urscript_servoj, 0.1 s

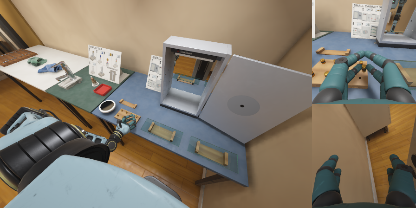R joints -9 5 -34 33 18 -87 -51, -77 -238 616, -89 -22 -40, -1 89 -46, 112, tips 19 -66 131, 19 66 131, -19 66 131, -19 -66 131. L joints -13 74 -59 109 103 66 55, 376 373 879, 98 8 -17, 9 -99 5, 0, tips 19 8 131, 19 -4 131, -19 -12 131, -19 12 131. Torso joints 782. Base. Camera 118 40 1479, 57 33 -76, 50 -87 0
servoj([-0.1640, 0.0915, -0.5961, 0.5770, 0.3208, -1.5190, -0.8936]) # right
rq_move(0) # right
set_thumb([0.019, -0.066, 0.131]) # right
set_index([0.019, 0.066, 0.131]) # right
set_middle([-0.019, 0.066, 0.131]) # right
set_ring([-0.019, -0.066, 0.131]) # right
servoj([-0.2337, 1.2928, -1.0238, 1.9040, 1.7997, 1.1539, 0.9625]) # left
rq_move(255) # left
set_thumb([0.019, 0.008, 0.131]) # left
set_index([0.019, -0.004, 0.131]) # left
set_middle([-0.019, -0.012, 0.131]) # left
set_ring([-0.019, 0.012, 0.131]) # left
set_torso([0.782])
set_base([0.000, 0.000, 0.0000])

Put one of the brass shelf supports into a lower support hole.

servoj([-0.1944, 1.2561, -1.0025, 1.9358, 1.8219, 1.1130, 1.0483]) # left
set_thumb([0.019, 0.005, 0.129]) # left
set_index([0.019, 0.001, 0.129]) # left
set_middle([-0.019, -0.004, 0.129]) # left
set_ring([-0.019, 0.007, 0.129]) # left
